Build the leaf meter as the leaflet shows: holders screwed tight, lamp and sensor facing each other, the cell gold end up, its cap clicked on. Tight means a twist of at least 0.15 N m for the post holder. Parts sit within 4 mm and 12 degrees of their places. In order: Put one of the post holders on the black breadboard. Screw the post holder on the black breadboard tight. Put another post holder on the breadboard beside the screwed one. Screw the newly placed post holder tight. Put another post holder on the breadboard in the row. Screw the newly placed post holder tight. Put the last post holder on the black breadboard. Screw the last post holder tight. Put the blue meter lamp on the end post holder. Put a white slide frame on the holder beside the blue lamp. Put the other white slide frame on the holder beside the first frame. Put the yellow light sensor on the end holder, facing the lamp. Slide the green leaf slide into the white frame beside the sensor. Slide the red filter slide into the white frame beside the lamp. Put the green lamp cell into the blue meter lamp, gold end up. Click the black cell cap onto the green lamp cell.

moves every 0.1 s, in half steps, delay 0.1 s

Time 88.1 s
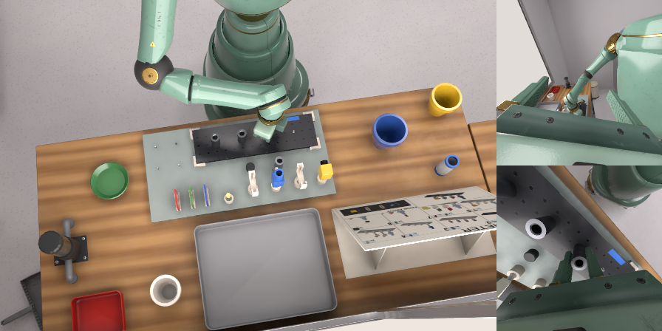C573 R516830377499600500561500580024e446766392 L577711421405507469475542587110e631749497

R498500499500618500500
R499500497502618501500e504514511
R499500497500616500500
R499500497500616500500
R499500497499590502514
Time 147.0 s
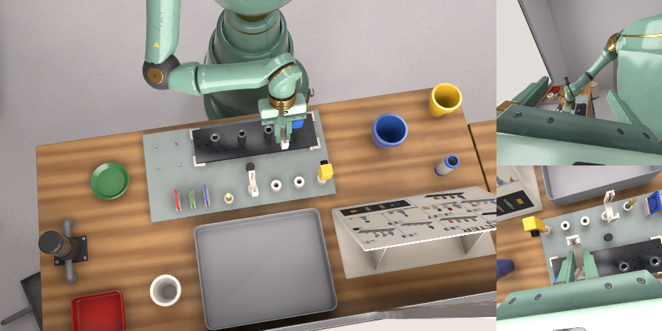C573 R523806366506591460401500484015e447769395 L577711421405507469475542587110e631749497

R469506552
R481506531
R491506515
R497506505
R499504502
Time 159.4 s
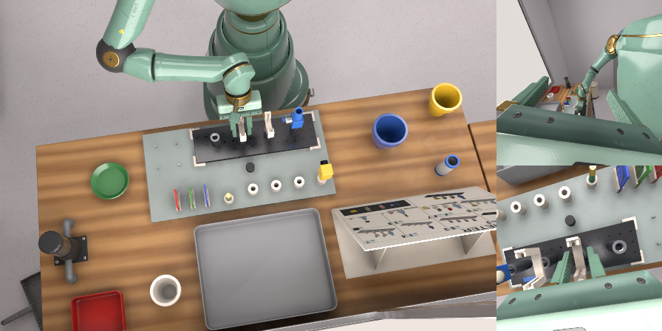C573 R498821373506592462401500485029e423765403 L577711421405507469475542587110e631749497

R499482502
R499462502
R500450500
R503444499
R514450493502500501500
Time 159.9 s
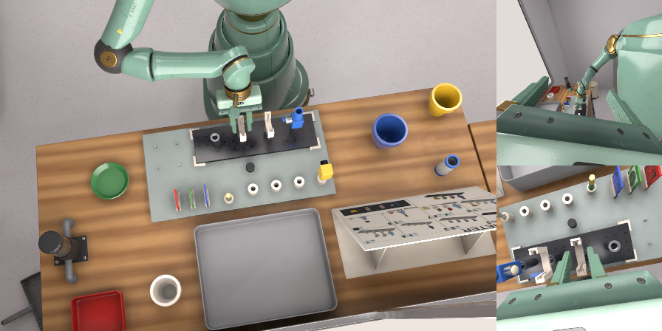C573 R498811373506592462401500485029e423762400 L576711421405507469475542587110e631749497

R529462485506500501505
R553478472513500502500
R576488461516500503504
R588494455518500504500
R593496453519498502504e611508471
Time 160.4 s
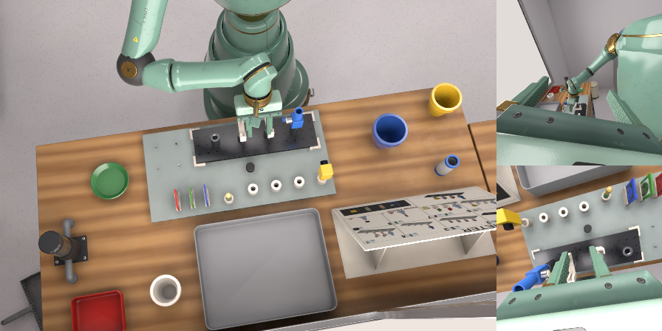C573 R515805364503596473401499485038e443764391 L577711421405507469475542587110e631749497

R593498453519498502500e613500476
R593498453519500502503e614488479
R593500453517500501500
R593502453517500501504
R588508455517500501500
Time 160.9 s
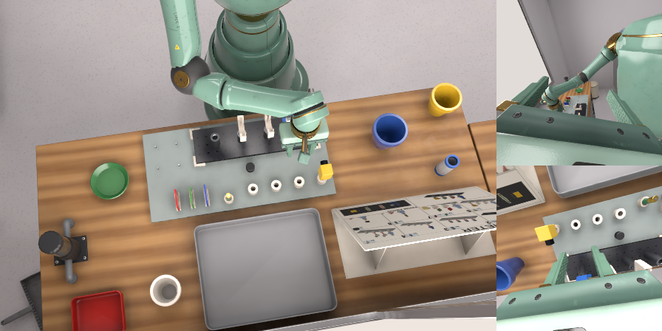C573 R541805351500600492401499484049e476759386 L577711421405507469475542587110e631749497

R579514460515500501500
R555518473509500500500
R532518484503500499500
R513514491
hold
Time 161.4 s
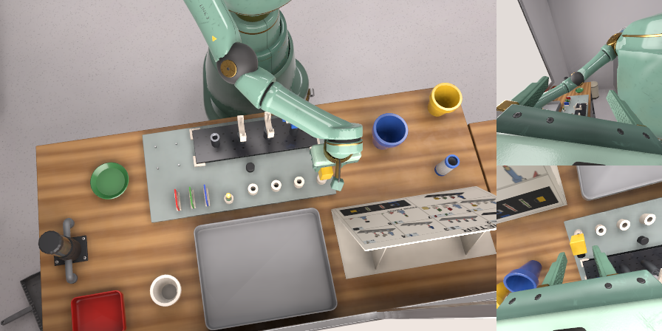C573 R554809345499600501401499484049e497748387 L577711421405507469475542587110e631749497

R498504499
hold
hold
hold
hold
R498510499
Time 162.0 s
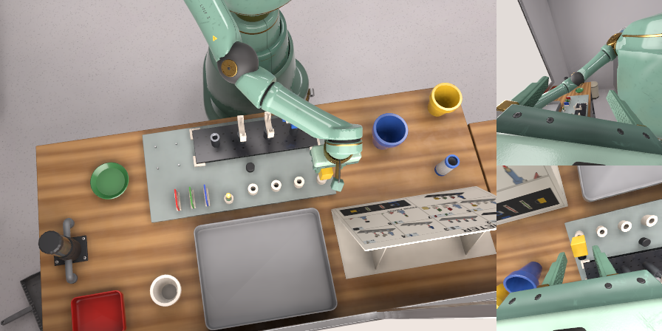C573 R554810345499600500401499484049e496749387 L577711421405507469475542587110e631749497

R498522499
R499532502
R499536502
R500532500
R500524500
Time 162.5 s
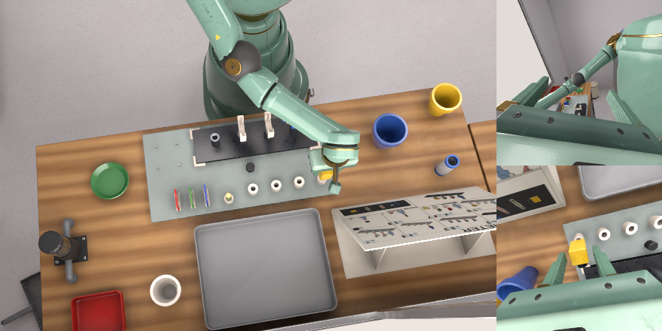C573 R554818345499600501401499484049e499749389 L577711421405507469475542587110e631749497

R500512500
hold
hold
R499500502500500500460
R499500502500500500460
R500498500500500500460
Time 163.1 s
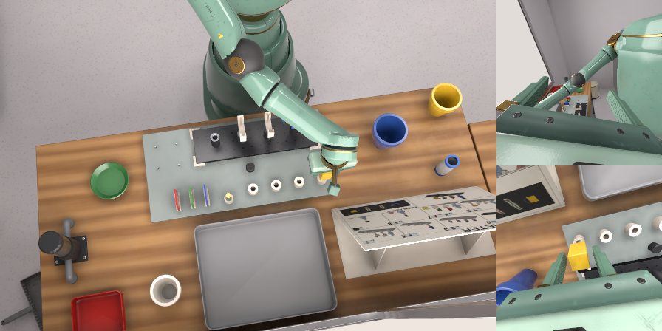C573 R554820345499600500401499484031e500749390 L577711421405507469475542587110e631749497

R500498500500500500490
R500498500500500500490
R499498502500500500490
hold
hold
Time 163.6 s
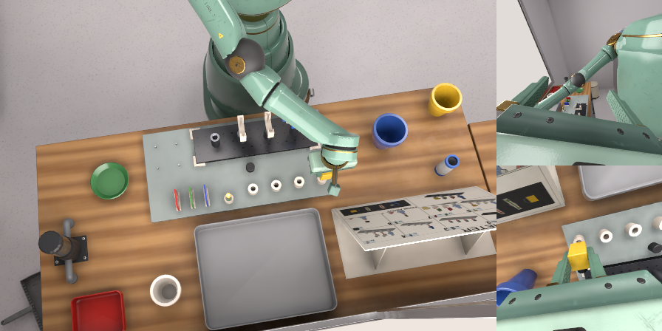C573 R554820345499600501401499484029e500749390 L577711421405507469475542587110e631749497

hold
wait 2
R500482500
R500462500
R497442501500502500500
R495424502500504500500
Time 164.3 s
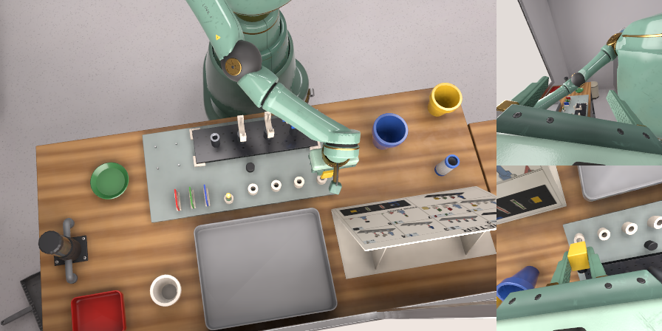C573 R554813345499600500401499485029e497750388 L577711421405507469475542587110e631749497

R484410506500510500500
R468404511502518501500
R447414519502530501500
R428430526502542501500e420506473
R412454531502552501500
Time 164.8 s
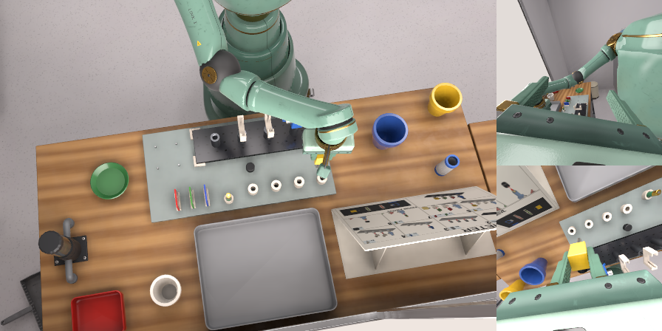C573 R543789348500600499400500508029e481752382 L577711421405507469475542587110e631749497

R401478535504558502500
R398492538504560502500
R397498540504562502500
R397500540504562502500
R398500538504562502500
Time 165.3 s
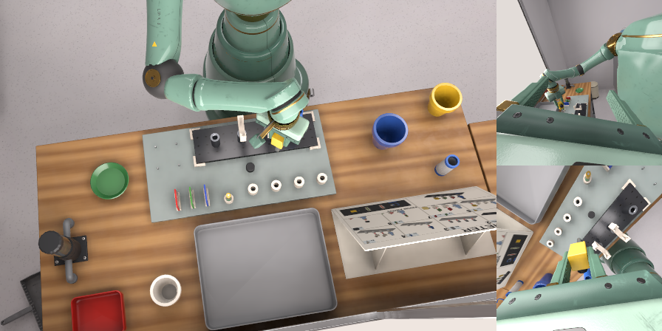C573 R516786358500600499420501560029e449749379 L577711421405507469475542587110e631749497

R398500538504562500500e392478522
R398502538504562500500
R398512538504560502500
R403524536502558501500
R419544530502550501500
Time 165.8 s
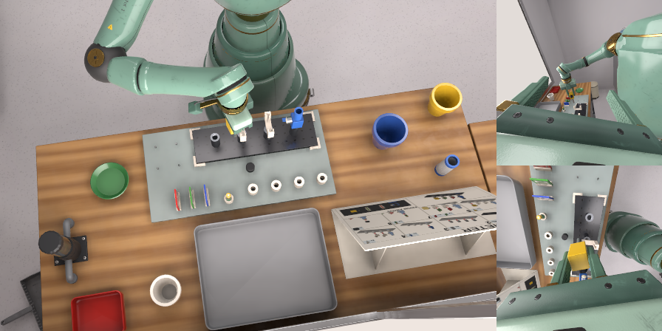C573 R488789368500600500466500594029e419741388 L577711421405507469475542587110e631749497

R439558522502538501500
R464550512500522500500
R484534506499508502500
R496518503
R500508500
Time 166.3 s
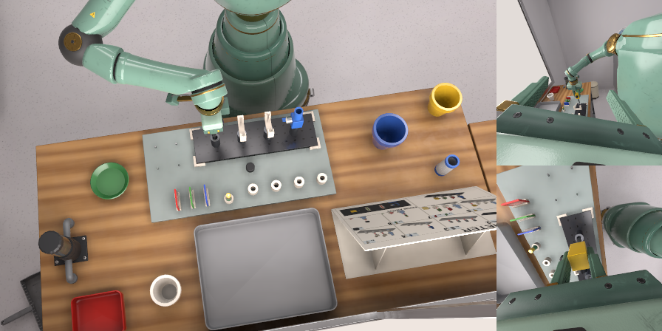C573 R479801371499600501484499599029e411740394 L577711421405507469475542587110e631749497

R500502500
R499500502
R499500502
R500500500
hold
hold
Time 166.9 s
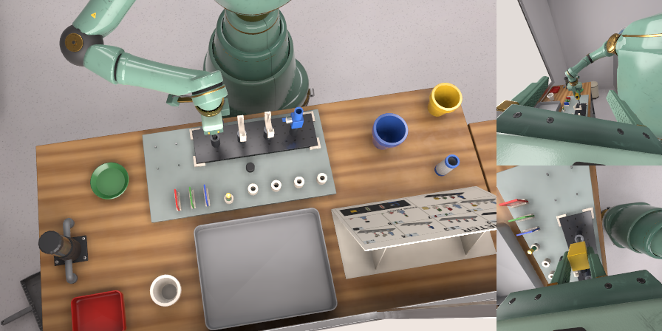C573 R479802371499600501484499599029e411740394 L577711421405507469475542587110e631749497

hold
R502506501501500498500
R502514501
R502516501
R502516501
R500520500
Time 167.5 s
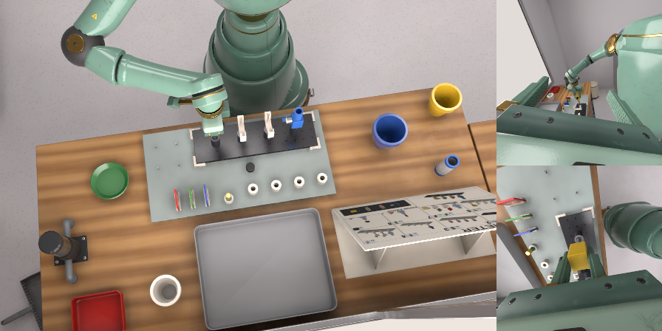C573 R480805371500600501484499599029e412742394 L576711421405507469475542587110e631749497

R499526502
R499530502
R499530502
R500524500
R500516500
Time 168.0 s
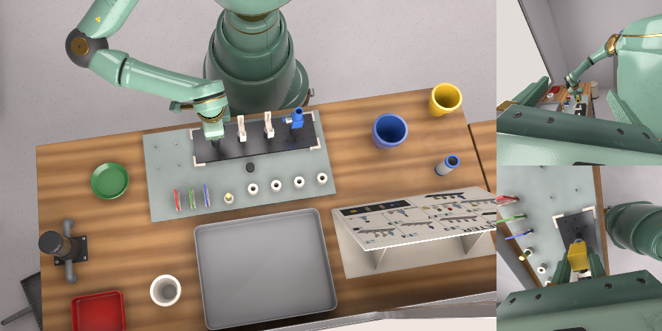C573 R480812371500600501484499599029e413746396 L576711421405507469475542587110e631749497

hold
R499502502
hold
hold
R500502500500502500515
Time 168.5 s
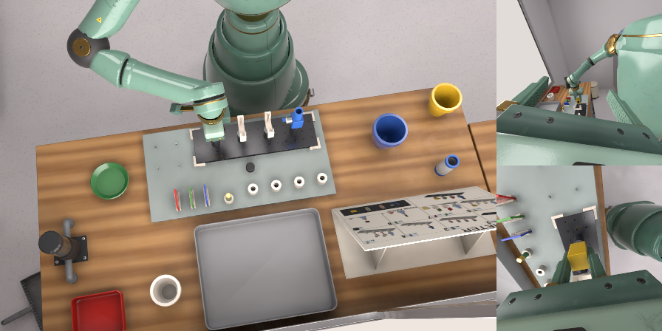C573 R480814371500600501484499599029e413747396 L577711421405507469475542587110e631749497

hold
R500502500500500500500
hold
R499498502
hold
hold
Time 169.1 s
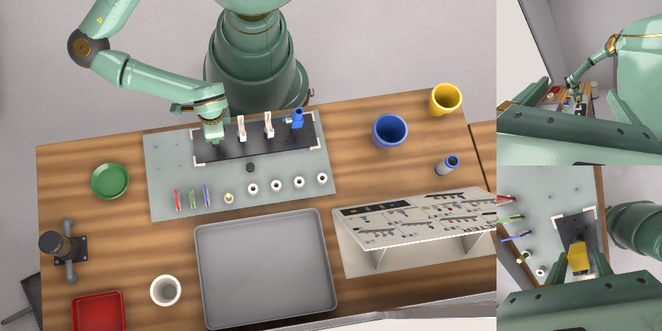C573 R479814371500600501484499599044e413747396 L576711421405507469475542587110e631749497

hold
R500484500
R500468500
R500458500
R497454496500496500496
R493460481496480500500e493484497
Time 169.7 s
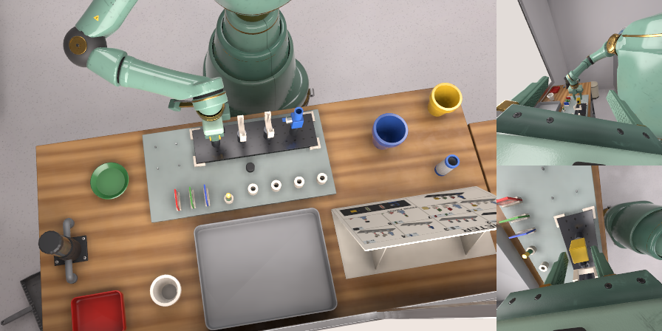C573 R479806371500600501483499599044e412742394 L577711421405507469475542587110e631749497

R486474465489460499492e490488502
R477484445484438501500e486488507
R472490429480424504495
R470494424477418507500
R470498424475414510496
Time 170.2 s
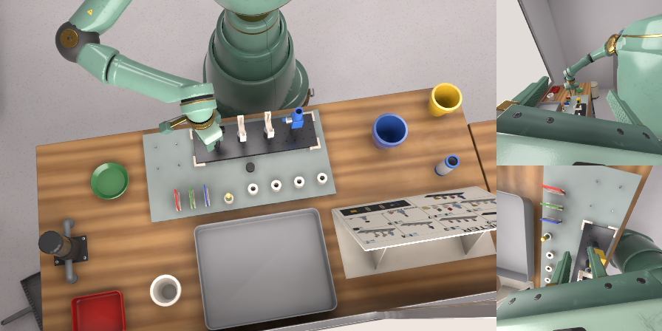C573 R473802355502599486431511571031e409739396 L576711421405507469475542587110e631749497

R469504421473414514500
R468514423474418518496
R471534426473422520500
R474554433475430519500
R480566453482450516500
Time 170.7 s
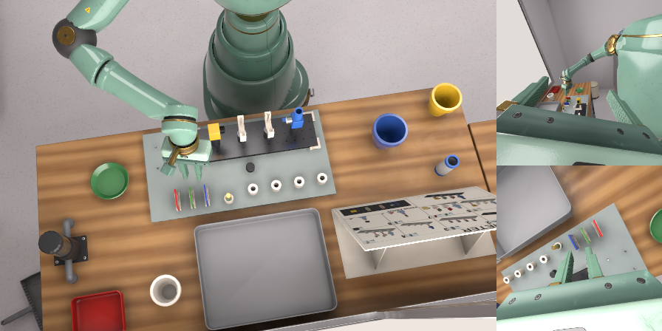C573 R465809334505594466400505501023e408741397 L577711421405507469475542587110e631749497

R487572472489470510500
R493558486493486506500
R497538496
R499520502
hold
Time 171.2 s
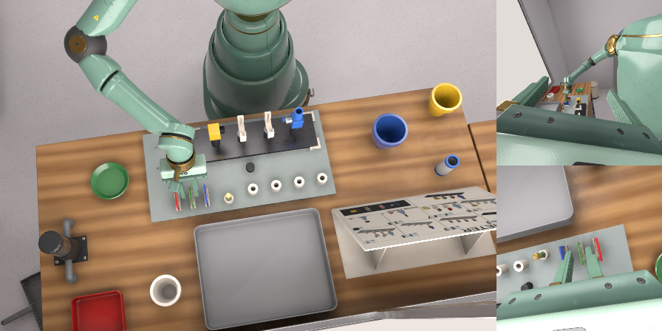C573 R464822330505592462401500486023e411748398 L577711421405507469475542587110e631749497

R502502501500500500500
hold
hold
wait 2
R500514500500498500500
R498528499500496500500
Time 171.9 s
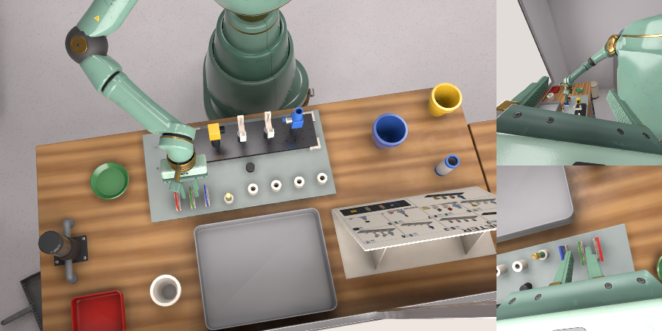C573 R464823330505592462401500486023e412749398 L576711421405507469475542587110e631749497

R498532499
R499528502
R499516502
hold
R500500500
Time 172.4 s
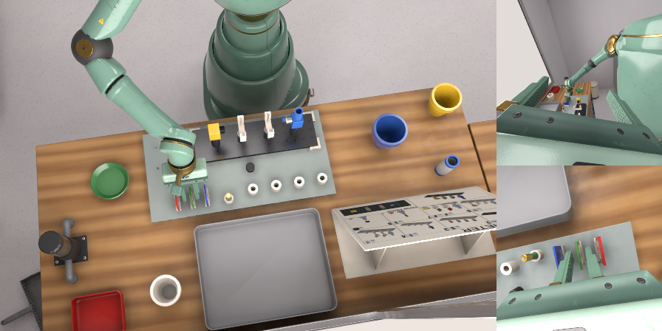C573 R464829330506592462401500484023e413752399 L577711421405507469475542587110e631749497

R502500501500500500477
hold
hold
hold
hold
hold
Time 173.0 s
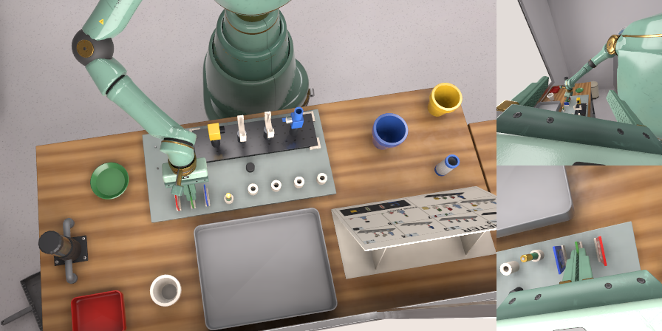C573 R464830330506592462401500484002e414752399 L576711421405507469475542587110e631749497

R499484502
R499464502
R501442503
R503424504
R508412511
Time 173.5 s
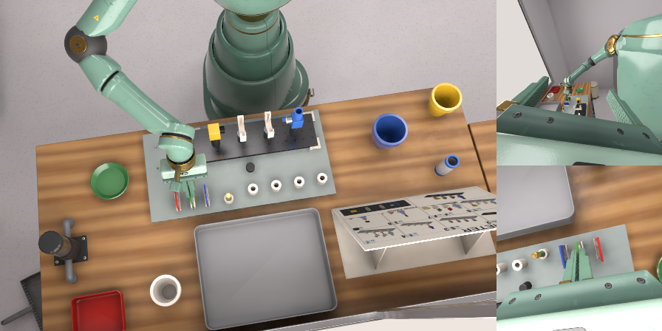C573 R464818330506592462401500484002e410745398 L576711421405507469475542587110e631749497

R516406518
R525410532
R536420546
R547442560
R555462570
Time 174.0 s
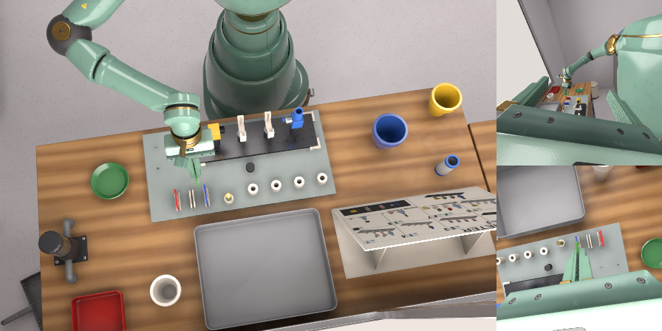C573 R472796341506592462401500484002e406735396 L576711421405507469475542587110e631749497

R561482577
R564494579
R564502579e539556492
R564504579e545562493
R559510577
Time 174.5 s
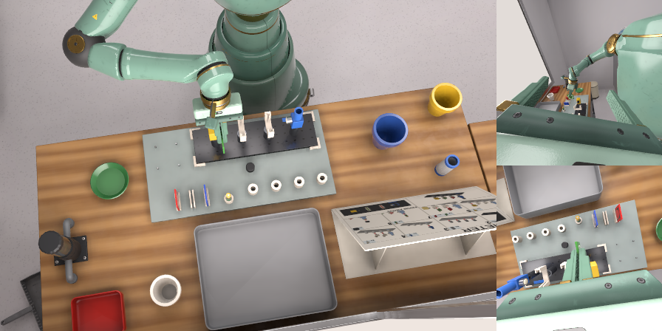C573 R490793362506592462401500484002e415746394 L576711421405507469475542587110e631749497

R552514567
R538516547
R521514525
R507512512
R500508504
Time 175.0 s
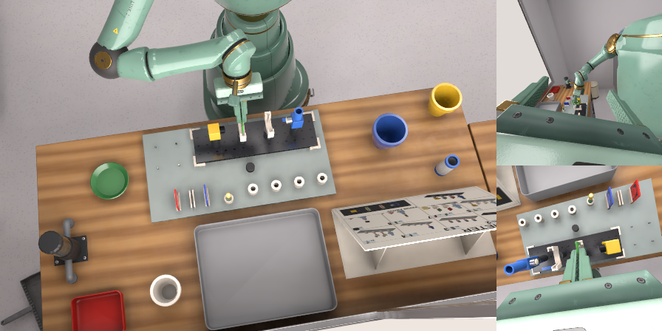C573 R498797373506592462401500484002e423755394 L577711421405507469475542587110e631749497

R500504500
hold
R500502500
hold
hold
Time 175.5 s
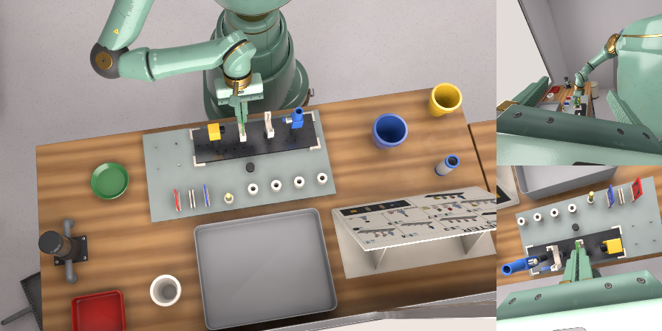C573 R498798373506592462401500484002e423756394 L577711421405507469475542587110e631749497

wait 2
R499506502500504500500
R497514501498506499500
R498518499
R500520500
R499526502
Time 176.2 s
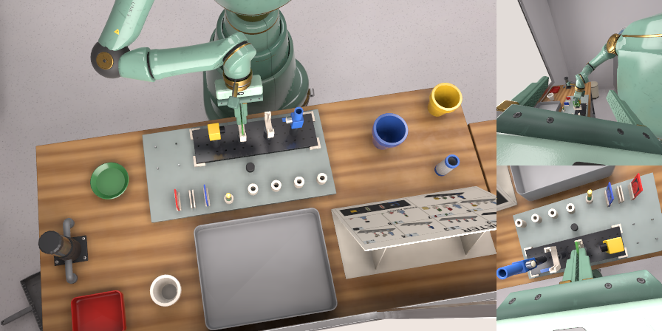C573 R498801373505592461401500487002e423757395 L577711421405507469475542587110e631749497

R499530502
R500526500
R500518500
R500510500
hold
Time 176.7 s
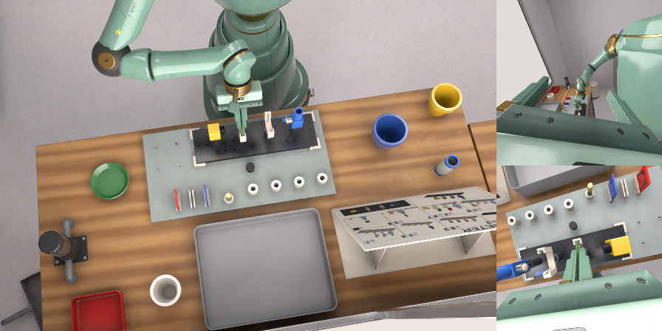C573 R498808373505592461401500487002e423759397 L577711421405507469475542587110e631749497

hold
hold
R500502500500500500514
R500502500500500500504
R500502500500500500505
hold
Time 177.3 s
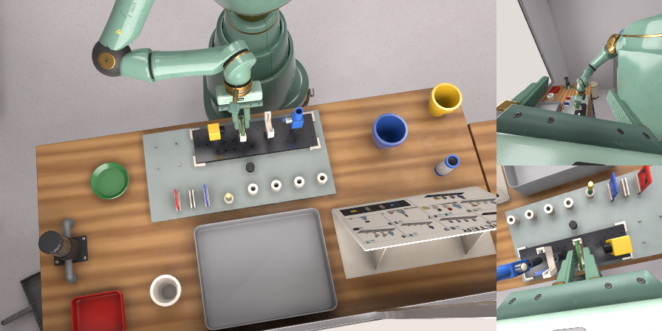C573 R498808373505592462401500487004e423759397 L577711421405507469475542587110e631749497

hold
hold
hold
hold
hold
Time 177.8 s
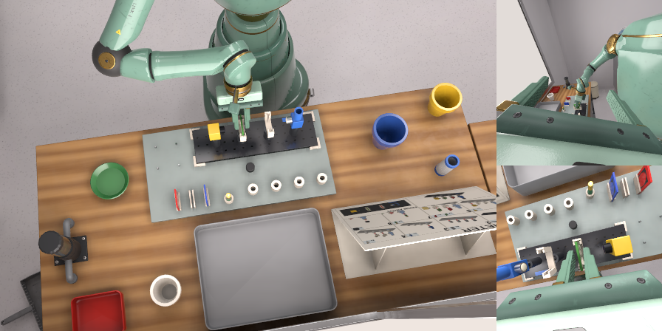C573 R498808373505592462401500487016e423759397 L577711421405507469475542587110e631749497

R500482500
R496466498
R487464490
R476468475
R455478454
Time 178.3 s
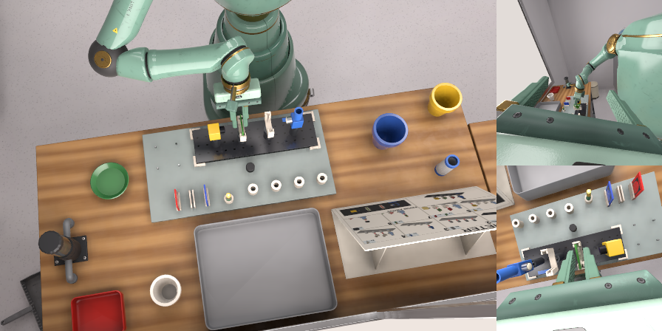C573 R495801370505592462401500487016e420754395 L577711421405507469475542587110e631749497

R437486437500500500503
R427492430e443438513
R426496427e449438514
R426498427
R427498426498500499500
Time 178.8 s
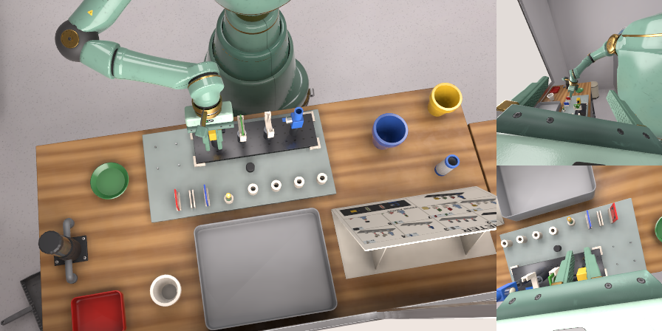C573 R478800353505592462401500487019e409740397 L576711421405507469475542587110e631749498

R427504426
R426512427498498499503
R431532434
R441554441
R458574458
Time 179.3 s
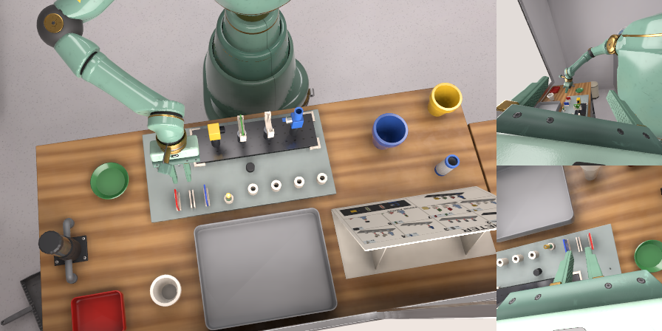C573 R459805333506592461401500486022e403730398 L576711421405507469475542587110e631749498

R474580476
R486566491
R496544498
R501524503
R503510504
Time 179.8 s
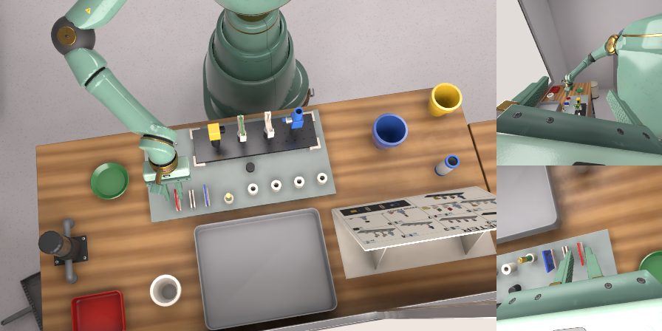C573 R454822328506592461401500486022e407741399 L576711421405507469475542587110e631749498

hold
hold
hold
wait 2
R499514502
R497528501499498502500
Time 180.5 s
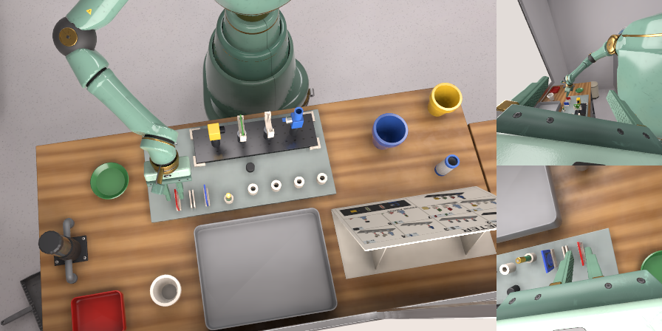C573 R454823329506592461401500486022e407742399 L577711421405507469475542587110e631749498

R499532502
R500528500
R500518500
hold
hold
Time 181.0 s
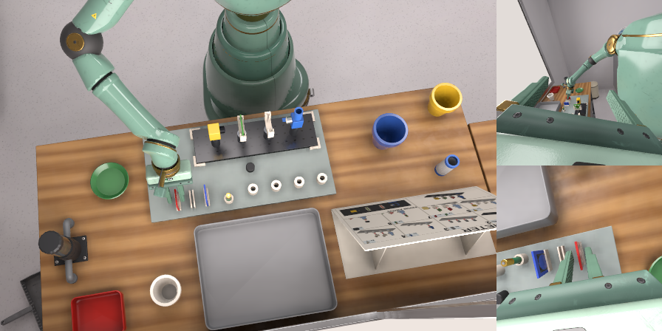C573 R454830329505592461401499485022e409746399 L576711421405507469475542587110e631749498

R499498502500500500477
hold
hold
hold
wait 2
R500482500
